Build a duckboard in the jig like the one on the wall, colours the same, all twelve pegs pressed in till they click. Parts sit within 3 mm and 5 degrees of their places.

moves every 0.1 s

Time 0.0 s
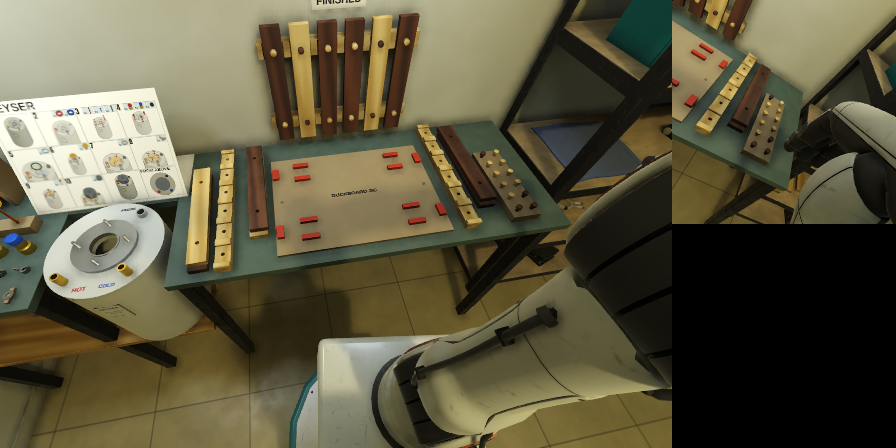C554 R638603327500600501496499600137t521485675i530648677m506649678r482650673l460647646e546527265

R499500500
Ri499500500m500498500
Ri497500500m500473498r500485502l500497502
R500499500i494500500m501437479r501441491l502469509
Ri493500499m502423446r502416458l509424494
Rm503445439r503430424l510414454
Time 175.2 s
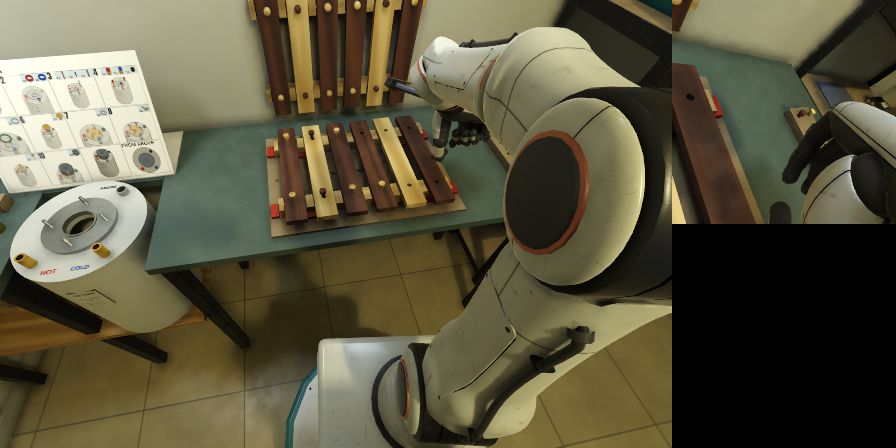C554 R572625397512599495569496572011t524544654i525590656m509562605r486557594l469555585e541528277

R548503523
R548503524
R548503523
R548504523
R548503524
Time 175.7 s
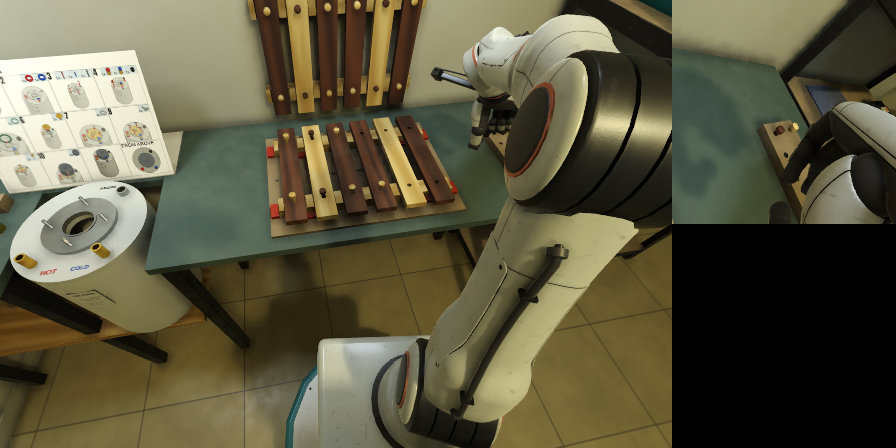C554 R600627411512599495570496572011t524544654i525590656m509562605r486557594l469555585e548532292

R548503524
R549503524
R548504523
R548503523
R540511519
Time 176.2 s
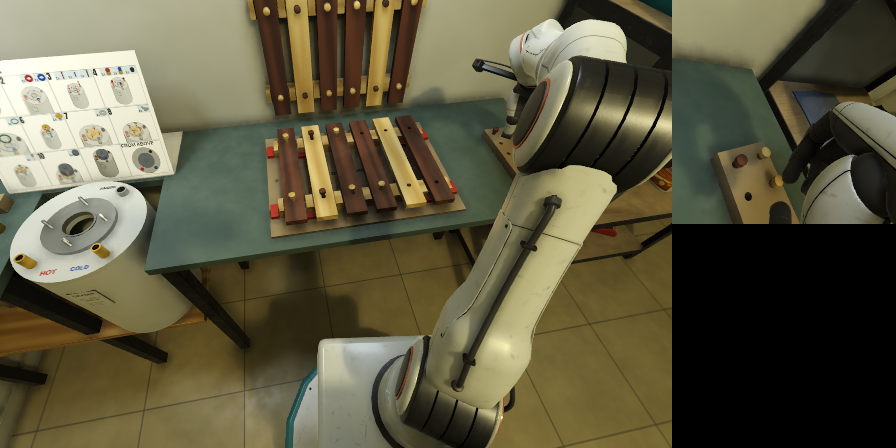C554 R626629424512599495569496572011t524544654i525590656m509562605r486557594l469555585e559541307

R529525514
R515532508
R505527503
R500517500
hold
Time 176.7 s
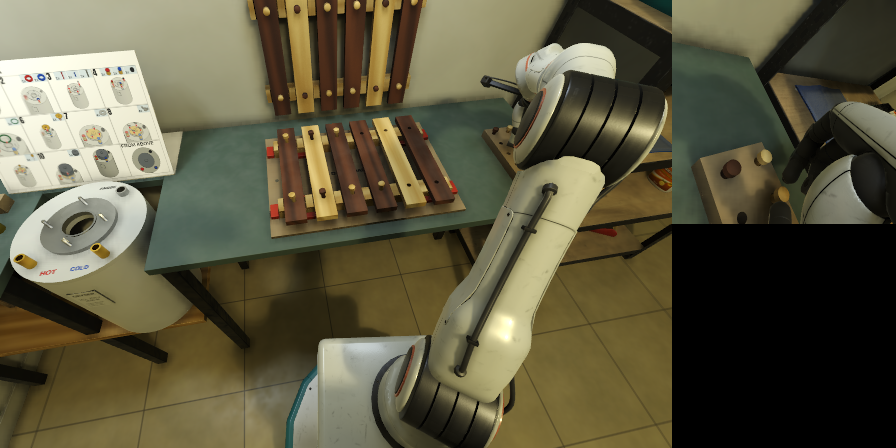C554 R635642428512599496570495572011t524544654i525590656m509562605r486557594l469555585e565548314

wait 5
R499499499
hold
hold
hold
R499499499t500505500i500496500
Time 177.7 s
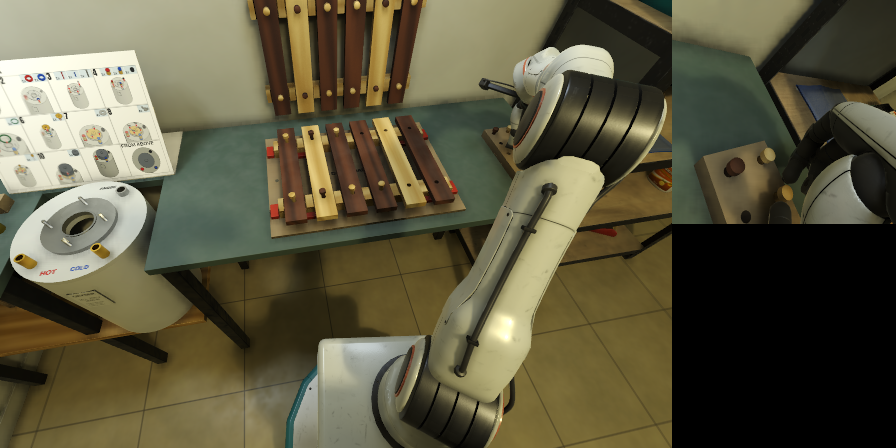C554 R634642428513599496570494572011t524544654i525590656m509562605r486557594l469555585e565548314

hold
Ri500496500
Rt500502500i500496500
Rt500502500i500496500
Rt500502500i500496500
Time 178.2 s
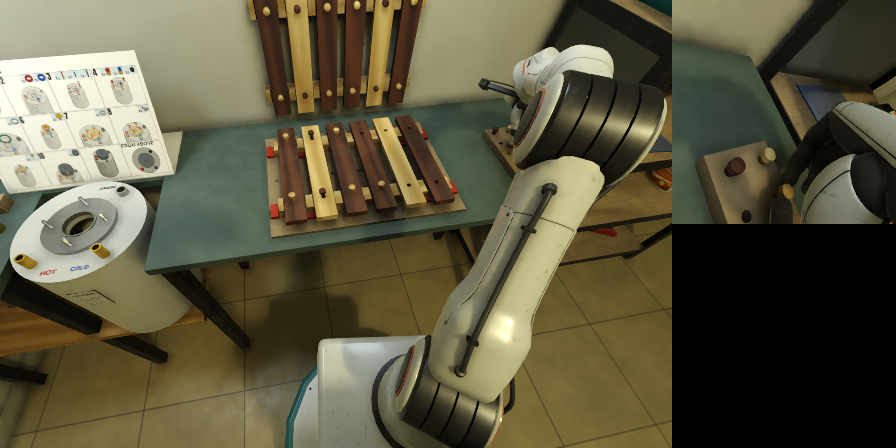C554 R634642428513599496570494572004t524549655i525585656m509562605r486557594l469555585e565548314

Rt500499500i500499500
Rt501503498i501497498m500500498r500500497l501500498
R499494499t501506496i501494496m500500495r500500496l501501496
R499487499t501508496i501493496r500500496
R500478499t501508497i501492497m500500495r500500496l501501496
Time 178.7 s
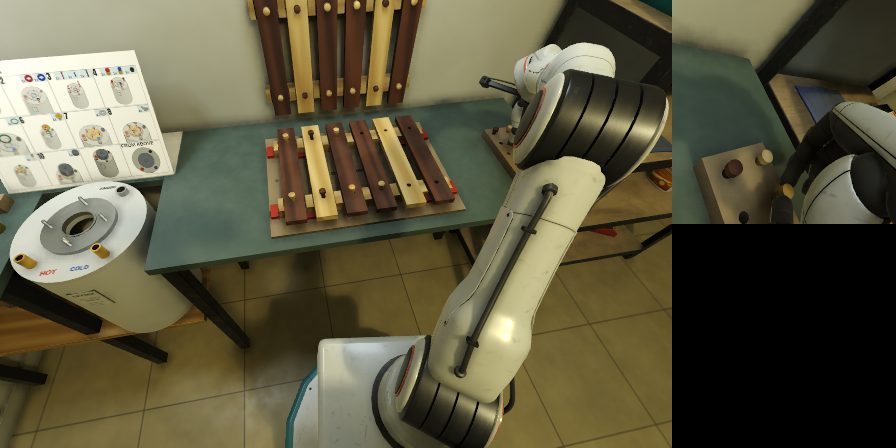C554 R634640428513599496569494572001t525550653i526583655m509562601r486557590l470556581e564547314

R499473499m500500496r500500496l501501496
R495468499m500500496r500500496
R487468500m500500496r500501496l500501497
R469479500m500500496r500501496l500501497
R453491500m500500496r500501496l500501497
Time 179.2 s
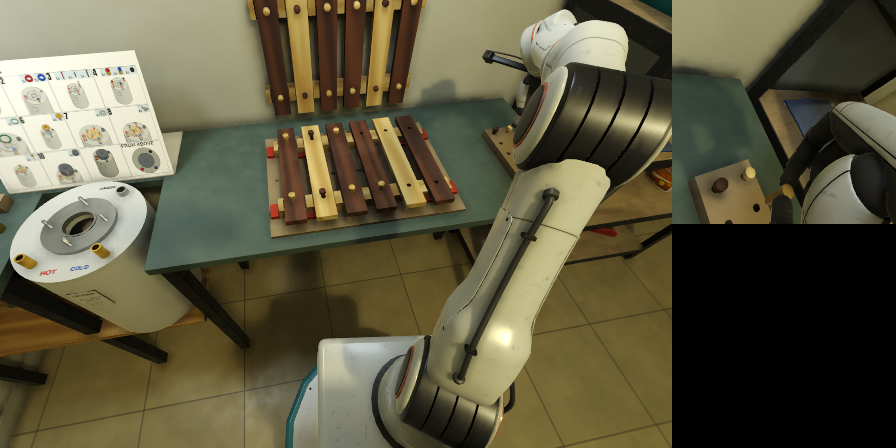C554 R628625428513599497569494572001t525550654i526582656m509562594r486558584l470558576e560543310

R445499500m500500496r499501496l500501497
R443500500499500500500
R443500500m500501497r499502498l500501498
R444500500
R444501500
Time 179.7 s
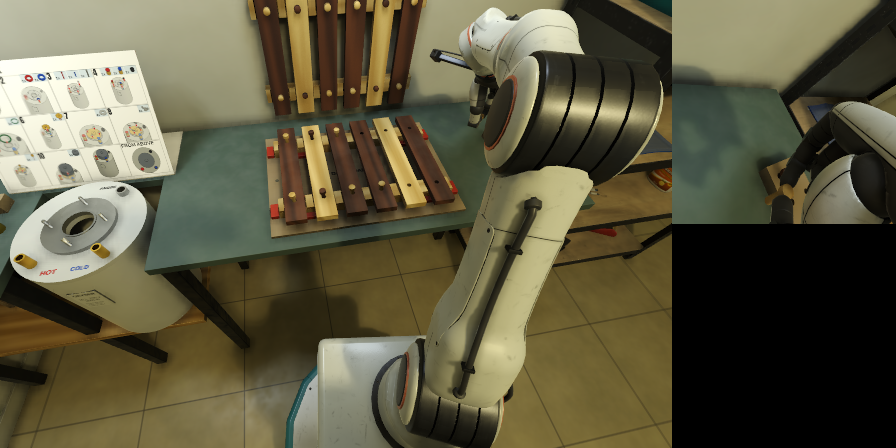C554 R598625429513599496570493572001t525550654i526582656m509563589r486560580l469560573e549538305

R445501500m500501500r500502499
R444500501
R444500501
R444500500
R445500500
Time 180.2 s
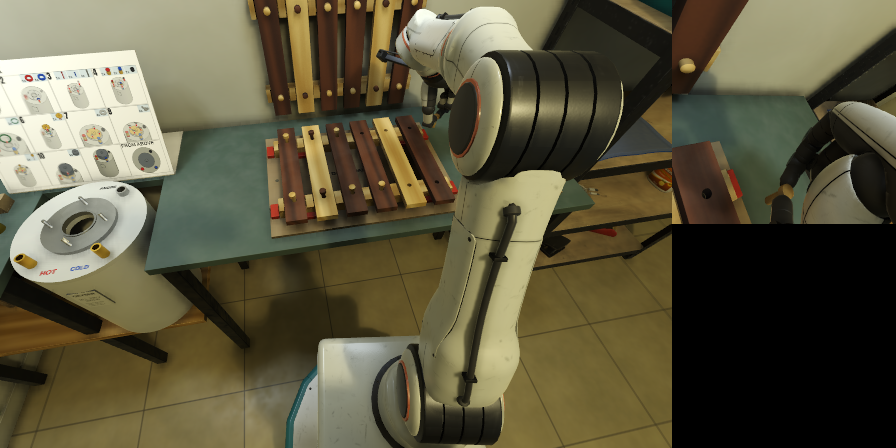C554 R571626429513599496570494572002t525550654i526582656m509564589r486561579l469560572e540537304

R445500500
R446500501
R446500501
R447500500
R448500500
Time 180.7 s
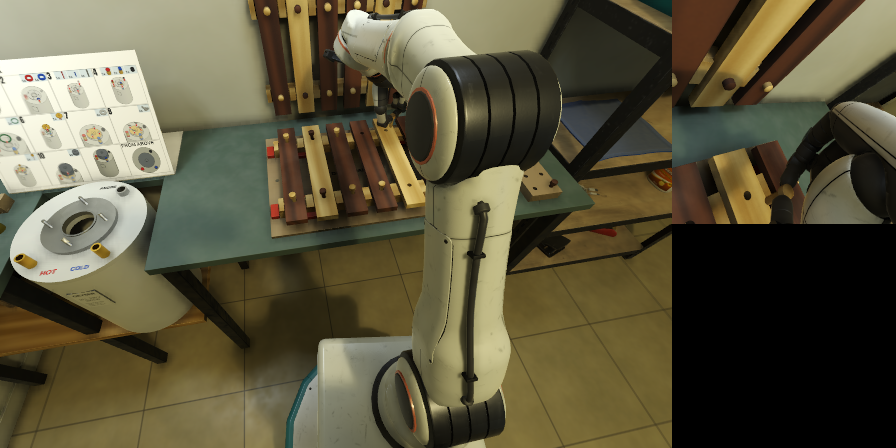C554 R538626429513599496570494571002t525550654i526582656m509564589r486561579l469560572e531539307

R452500500
R463500500
R475500500
R488500500
hold
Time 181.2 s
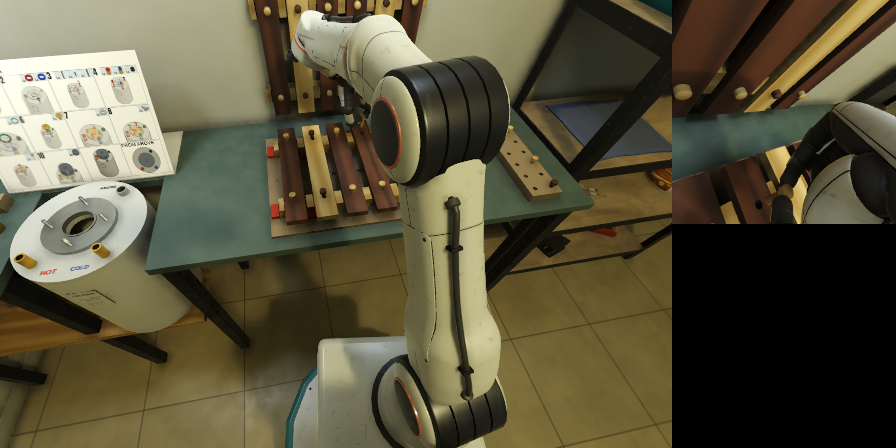C554 R520627430513599495570494572002t525550654i526582656m509564589r486561579l469560572e525542309

hold
hold
hold
hold
R502499499
hold
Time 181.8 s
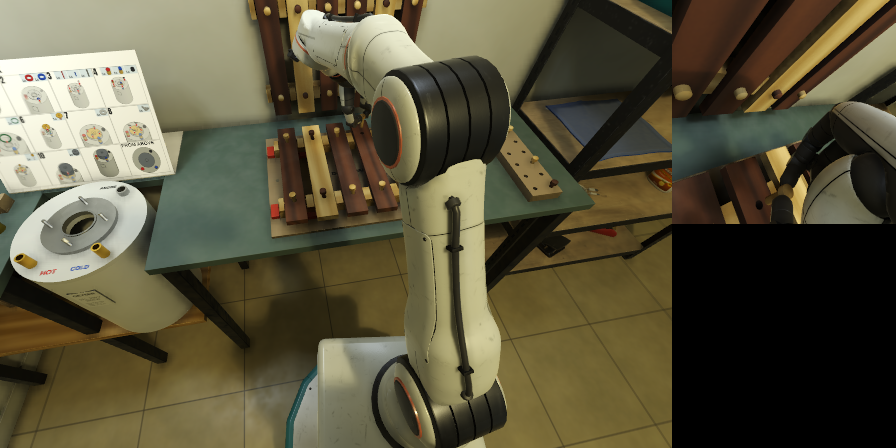C554 R521627430513599495569495572002t525550654i526582656m509564589r486561579l469560572e525542309

hold
hold
R501506499
R501512498
R502512499
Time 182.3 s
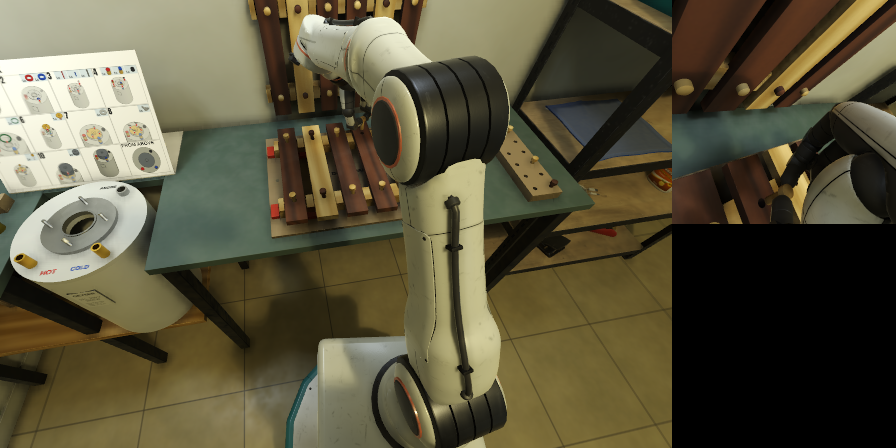C554 R521629429513599495570495572002t525550654i526582656m509564589r486561579l469560572e525542310

R502506500
R503505499
R502505498
R501506499
R499507499
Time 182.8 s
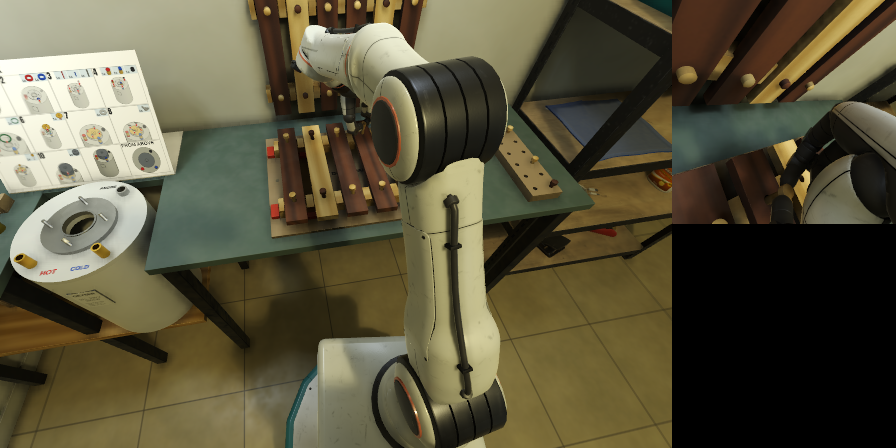C554 R522633429513599495570495572002t525550654i526582656m509564589r486561579l469560572e525542311

R499508499
R500507499
R501506498
R501505498500500500500
hold
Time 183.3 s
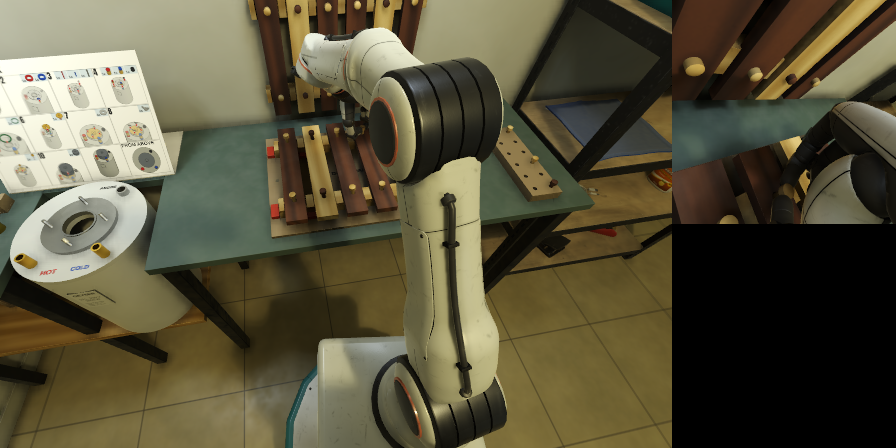C554 R521636430513599496569494572002t524550653i526582655m509564589r486561579l469560572e525543311

hold
Rt501505499i501495498
Rt500502499i500498499
Rt500499500i500501500
Rt500499500i500501500
Rt500498500i500502500
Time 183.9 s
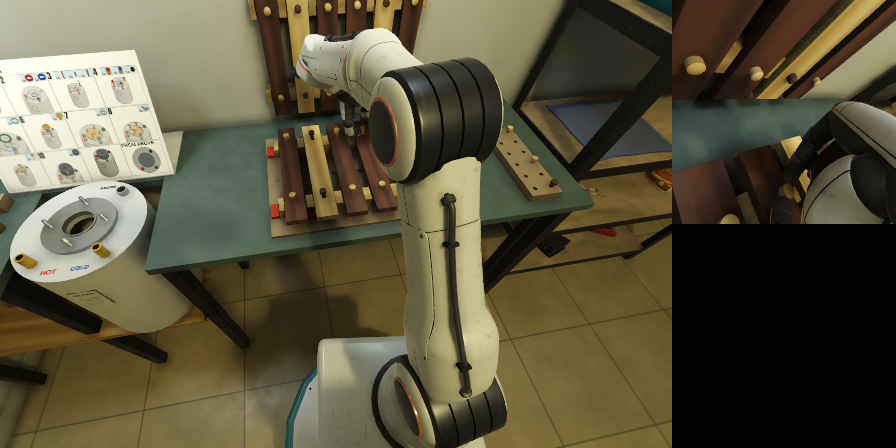C554 R521636429513599496569494572004t524549654i526584656m509564589r486561579l469560572e525543311

Rt500498500i500502500
Rt500496500i499504500
hold
Rm500498507r500499502l500500503
Rt500499501i500502501m500497510r500497509l501497507
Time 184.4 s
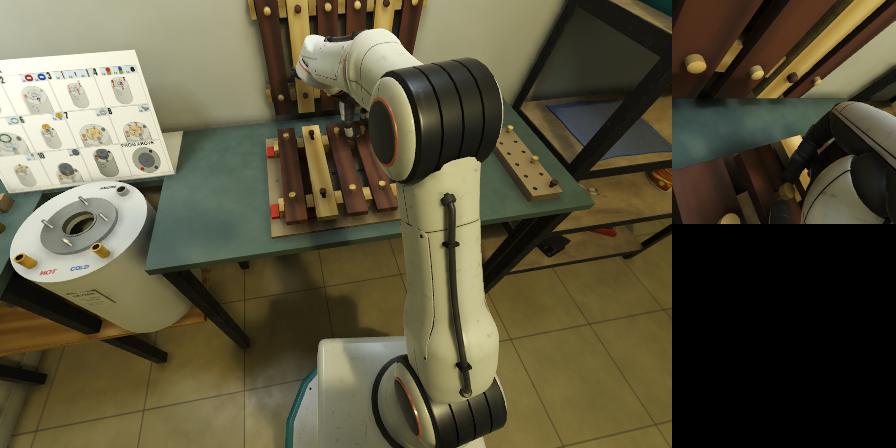C554 R521637429513599495569494572009t524545654i525588656m509563593r486560581l469559574e525543311

R501498499t500499501m500497511r500498506l500498505
R501493499m499500509r500496506l501497507
R500487499r500497505l500500504
R500479500l501500502
R503474499m500501502r500500503l501500502
